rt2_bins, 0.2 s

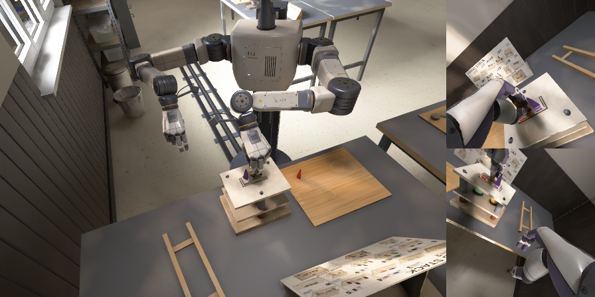R 539 -230 203, 0 0 -100, 88 48 0, 40, tips 15 19 124, 24 74 125, 6 74 125, -10 40 66, -21 39 59. L 621 56 216, 7 3 -100, -79 -61 -8, 0, tips 14 -40 124, 24 -55 125, 6 -55 124, -11 -43 56, -22 -42 51. Base. Camera 1163 162 878, -66 -25 -71, -27 96 -8

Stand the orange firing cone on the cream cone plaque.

0 128 128 128 128 128 128 147 128 128 128 128 128 128 128 128 128 128 128 128 128 128 128 128 128 124 128 128 128 255 128 128 128 128 128 128 128 128 128 128 128 128 128 128 128 128 128 128
